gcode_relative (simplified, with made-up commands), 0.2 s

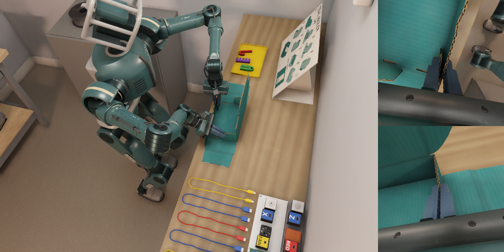R 494 -77 44, 85 5 -52, 5 -100 0, 2. L 420 91 44, 9 -13 -99, -99 -9 -7, 9. Base. Camera 702 -816 1198, -26 52 -81, 94 33 -9

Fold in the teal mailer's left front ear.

T1 G91 G1 X0.0 Y0.0 Z0.0 A0.0 B0.0 C0.0 S0.0
T2 G91 G1 X-0.2 Y0.4 Z0.5 A0.1 B0.0 C-0.3 S5.1
